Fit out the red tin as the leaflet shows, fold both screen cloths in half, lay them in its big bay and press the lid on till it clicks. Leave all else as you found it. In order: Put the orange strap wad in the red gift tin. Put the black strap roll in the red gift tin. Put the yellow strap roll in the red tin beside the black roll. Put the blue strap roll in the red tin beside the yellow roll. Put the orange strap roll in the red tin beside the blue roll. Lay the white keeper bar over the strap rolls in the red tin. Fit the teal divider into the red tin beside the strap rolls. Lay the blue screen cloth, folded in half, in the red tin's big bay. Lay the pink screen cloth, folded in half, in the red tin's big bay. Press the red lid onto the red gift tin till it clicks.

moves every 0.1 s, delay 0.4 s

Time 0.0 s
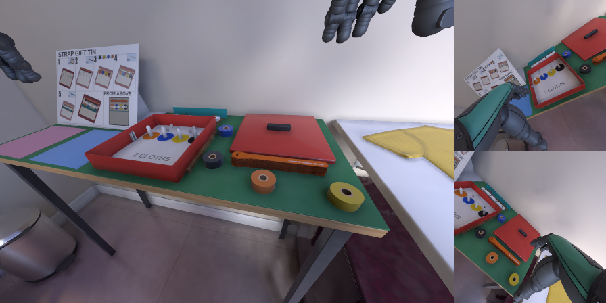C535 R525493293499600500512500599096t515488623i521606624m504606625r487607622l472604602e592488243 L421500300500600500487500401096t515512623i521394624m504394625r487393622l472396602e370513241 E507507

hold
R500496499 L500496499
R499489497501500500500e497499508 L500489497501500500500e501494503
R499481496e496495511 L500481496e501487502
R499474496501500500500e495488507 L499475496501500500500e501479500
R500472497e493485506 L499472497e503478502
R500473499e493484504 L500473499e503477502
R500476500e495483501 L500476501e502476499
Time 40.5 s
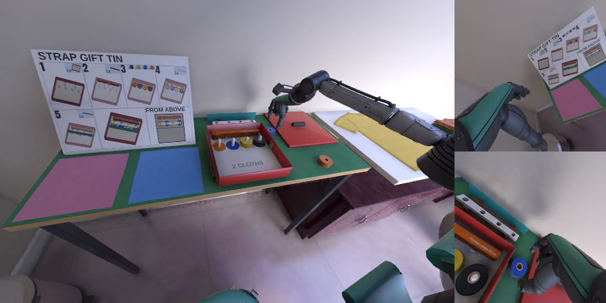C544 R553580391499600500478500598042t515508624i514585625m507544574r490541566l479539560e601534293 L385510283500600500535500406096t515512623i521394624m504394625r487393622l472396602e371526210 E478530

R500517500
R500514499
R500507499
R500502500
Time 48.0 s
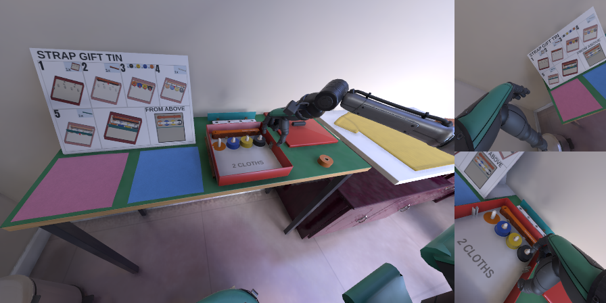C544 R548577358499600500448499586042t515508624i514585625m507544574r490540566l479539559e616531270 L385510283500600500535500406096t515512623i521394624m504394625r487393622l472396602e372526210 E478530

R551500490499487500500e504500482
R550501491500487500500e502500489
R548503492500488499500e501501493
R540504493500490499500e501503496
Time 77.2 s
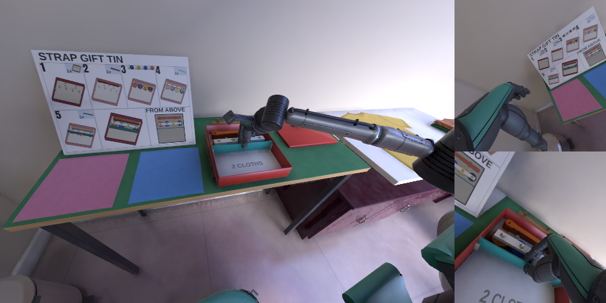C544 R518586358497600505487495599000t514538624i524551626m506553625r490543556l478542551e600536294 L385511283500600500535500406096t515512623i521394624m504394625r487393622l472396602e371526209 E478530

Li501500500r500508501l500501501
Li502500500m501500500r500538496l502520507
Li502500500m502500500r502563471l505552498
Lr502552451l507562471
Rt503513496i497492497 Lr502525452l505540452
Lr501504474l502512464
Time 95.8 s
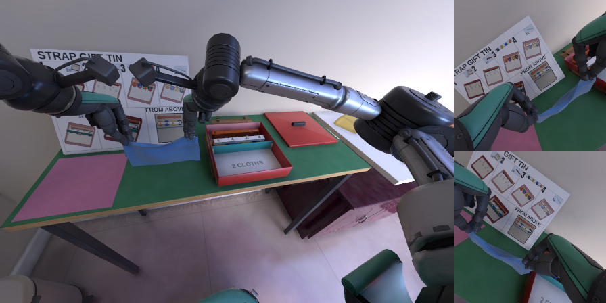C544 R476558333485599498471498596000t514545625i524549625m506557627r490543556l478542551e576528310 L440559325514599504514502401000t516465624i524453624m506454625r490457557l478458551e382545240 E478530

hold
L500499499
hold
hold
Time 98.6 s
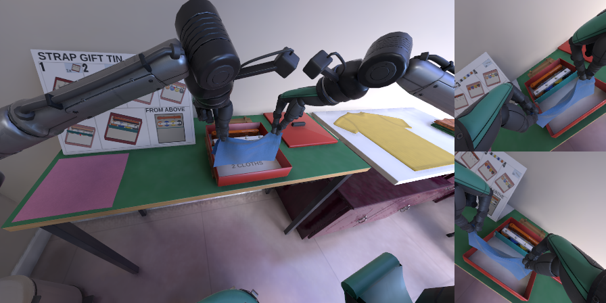C544 R537554336485599496468499595000t514545625i524549625m506557627r490543556l478542551e617529267 L500555327514599502512500401000t516465624i524453624m506454625r490457557l478458551e419536272 E478530

R497530509495500499500 L496531509495500499500
R495527519493500498500 L495527519493500499500
R494524524493500497500 L494523524492500499500
R493521525493500497500t502511496 L494521525492500499500t500491497m499504498
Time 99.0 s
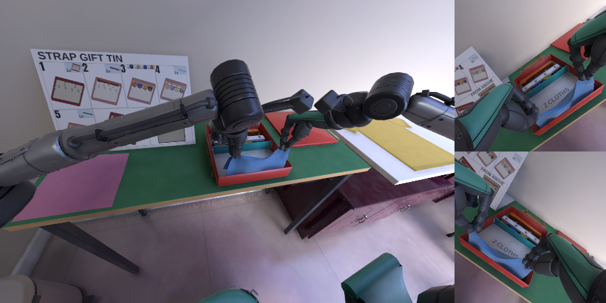C544 R543568333486599495468501595000t514545625i524549625m506557627r490543556l478542551e620530254 L507569323514599501512499401000t516465624i524453624m506454625r490457557l478458551e423542273 E478530

R494520524493500497500t502513496i499495498m500491496 L494521524493500499500t500489497i498505498
R495517521494500498500t503515495i498495498 L495518521494500499500t501487496i497505498m499505497e507497502
R496514517496501498500i498495498 L495513517495500499500e505490503
R497507509t502508497i500501500m499494496r500499502l500499501 L498506509t501492497i499500500m500500499r500501501l501501501e502492502
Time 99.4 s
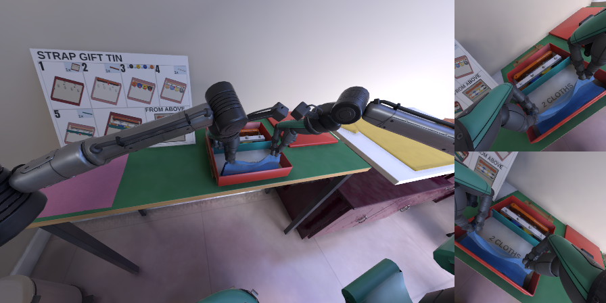C544 R541578340489598485468511594000t514545625i524549625m506557627r490543556l478542551e618530264 L505579331515598491512489401000t516464624i524453624m506454625r490457557l478458551e424545272 E478530

R499502502500500499500t501493500i500508500m500502497r500499504l500499503 Lt500500499i501491501m501490500r500501504l501501503
Rt501482501i500512501m500507499r500497507l501497506 Lt500506500i501487500m501486500r500502508l500502504
Rt502487499i500511500m500507499r500498507l501498507 Lt500508501i500485501m500484501
Rt501489499i500509500 Li500489500m500490501r500501505
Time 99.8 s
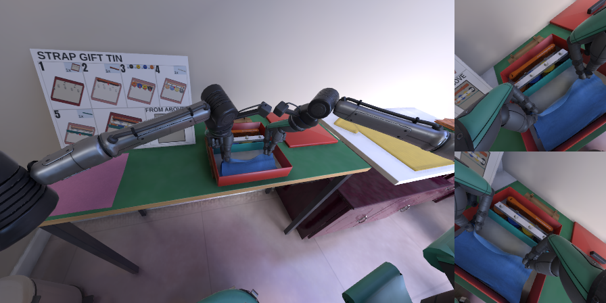C544 R539585348492597477469520593000t514546625i524550625m506557627r490543557l478541551e612532277 L503586339516597481511479403000t515464624i523453625m506453625r490458557l478458551e428544274 E478530

L499500500t500503500l500500502
Rr500500502
Rr500500501
Ll501500502
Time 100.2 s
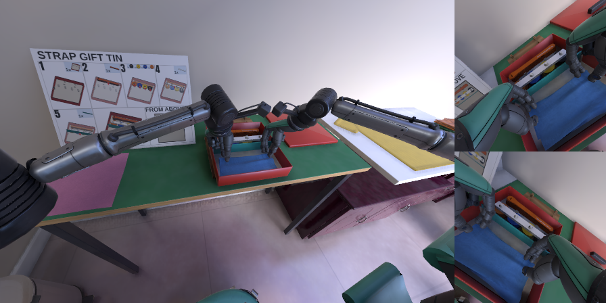C544 R539585348492597477469520593016t515532624i524562625m506564625r490540565l479539559e612532277 L503586339516597482512480403018t515470624i524437626m506437625r490460565l478460555e428544274 E478530

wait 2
R498490499 L499490499l500500501e498490501
R493481498t500497500i500503500m500503500 L494481498t500503500i500497500m500497500l500501501e492481500
R479478495501500501500t500491500i500509500m500509500 L480478495501500500500t500509500i500491500m500491500e479483495
R465482491t500486500i500514500m500514500 L465483491502500500500t500514500i500486500m500486500e466492489
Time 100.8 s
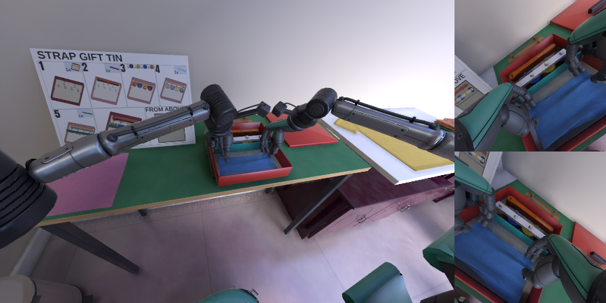C544 R539585348492597477469520593021t515529624i524564625m506565625r490540566l479539559e612532277 L503586339516597482512480403020t515471624i524435625m506435625r490460566l479460558e428544274 E478530

R456490489502500500500t500486500i500514500m500514500 L454490489502500500500t500515500i500486500m500486500
R451496488503500501500t500490500 L450497488502500500500
R450500487503501501500 L450500488502500501500t500505500
R451500487502501501500e474500529 L451500487502500501500
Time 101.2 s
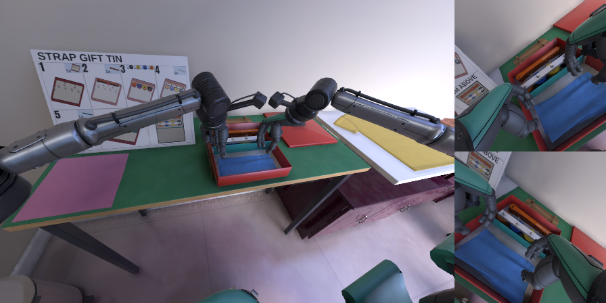C544 R533578347491597478469519593032t515524624i524570626m506571625r490540566l479539559e611532279 L497579338516597483512481402032t515476624i524429625m506429625r490460566l478461559e423539273 E478530

R451499487502500501500e471499529 L450499487502500500500
R451499487503500501500e468500528 L450499488502500500500
R451500487503500501500e465501527 L450500488502500501500
R451500487503500501500e462501526 L450500488502500501500
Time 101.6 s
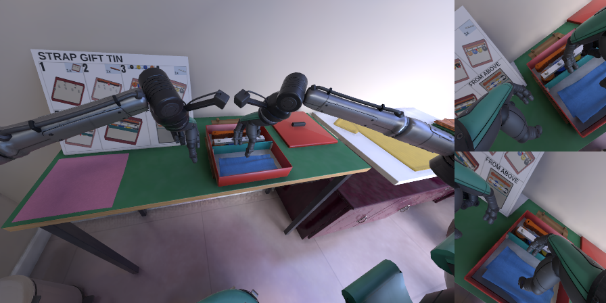C544 R512577342491598481470515594055t515512624i524582626m506582625r490540566l479539559e604533290 L476578333516598487512485402055t515489624i524418625m506418625r490460566l478461559e405540265 E478530

R451500487502501501500e458501524 L450500487502500500500e472498463
R450499487502501501500e455501522 L450500487502500500500
R450499488503500501500e454500518 L450500487502500501500
R451501487503500501500e453500514 L450501487502500501500
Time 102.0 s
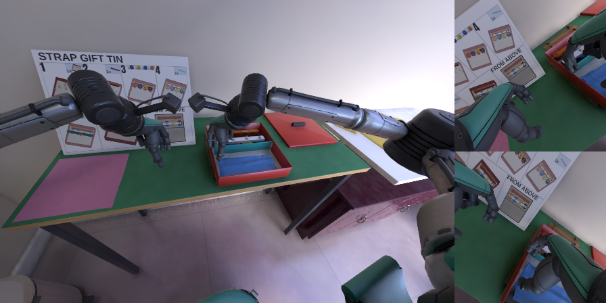C544 R488577336490598485470511595056t515511624i524582625m506582625r490540566l479539559e586533305 L452578328515598491512489401056t515489624i524418625m506418625r490460566l478461559e387541248 E478530

R451501487503500502500e453500511 L450501488503500500500
R451503487e452501508 L450503488503500500500
R451504488503501501500e451502504 L450505487
R451504488503501501500e451501500 L450504488502500501500
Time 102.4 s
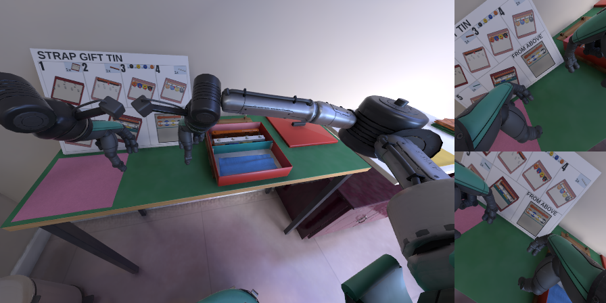C544 R469577332489599488470508595056t515511624i524582625m506582625r490540566l479539559e571533312 L433578323515599494512492401056t515489624i524418625m506418625r490460566l478461559e379540235 E478530

R452507487503500501500e451502496 L451506488503499501500
R452508487503500502500e452504493 L452508487
R454508488503501502500e455504490 L453508488502500500500
R458509489e458504488 L457509489502500500500
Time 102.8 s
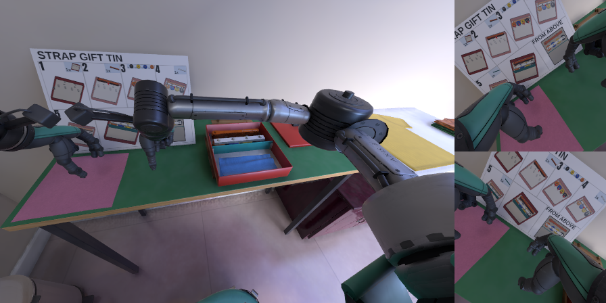C544 R447578327487599492471504596056t515511624i524582625m506582625r490540566l479539559e550533316 L411579319515599498512496401056t515489624i524418625m506418625r490460566l478461559e373539219 E478530

R467507492502500501500 L466507492502500501500
R478505495 L478505494
R490503498501500501500 L490502497501500500500
L497500499
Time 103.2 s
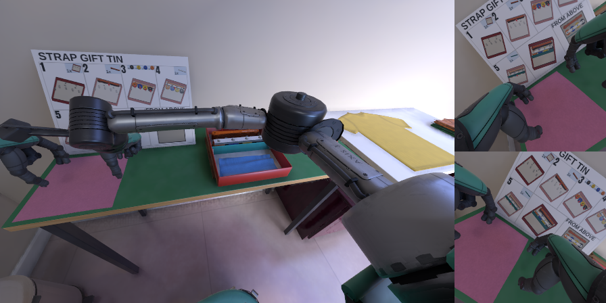C544 R427582322486599495472501596056t515511624i524582625m506582625r490540566l479539559e529535314 L390583314514599501513500401056t515489624i524418625m506418625r490460566l478461559e371538206 E478530

hold
hold
R500510500 L501510500
R500520500 L502520500
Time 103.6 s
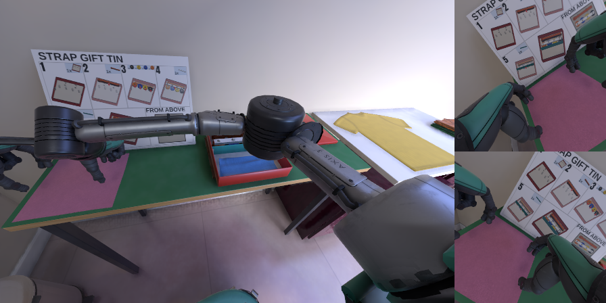C544 R418584320485599497472499596056t515511624i524582625m506582625r490540566l479539559e518536310 L382585312514599503513502401056t515489624i524418625m506418625r490460566l478461559e371538202 E478530

R500523500 L501523500
R500518500 L500518500
R501510499 L500510500
R501503499
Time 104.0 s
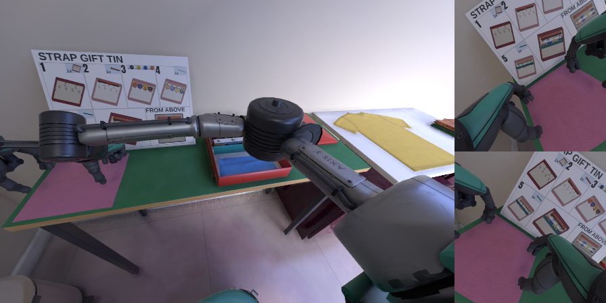C544 R418587320485599497472499596056t515511624i524582625m506582625r490540566l479539559e518537310 L382588312514599503513502401056t515489624i524418625m506418625r490460566l478461559e371538202 E478530

hold
hold
R500501500m500499501 L501501499500500500500m500499500
R500501500500500500500t500504501i500497500m500498501 L501501499501500500500t500496500i500503500m500502500
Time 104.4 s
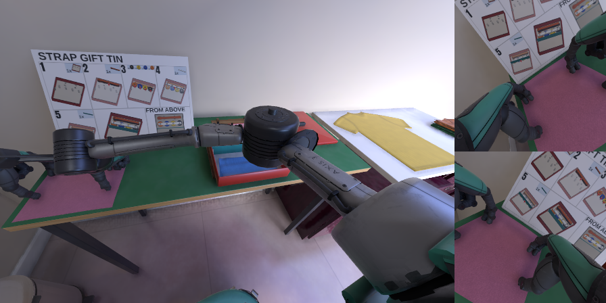C544 R418593320485599497472498596056t515511624i524582625m506583625r490540566l479539559e518541310 L382594313514599504513502401056t515489624i524418625m506418625r490460566l478461559e371540202 E478530

Rt500506501i500495500m500495501 Lt500494500i500505500m500505500
Ri500495500m500495500 Li500505500
Rt500505500i500495500m500494500 Li500505500m500505500
Rt499504500i500495500 Li500505500m500505500
Ri500495500m500494500 Lt501495500i500505500m500505500
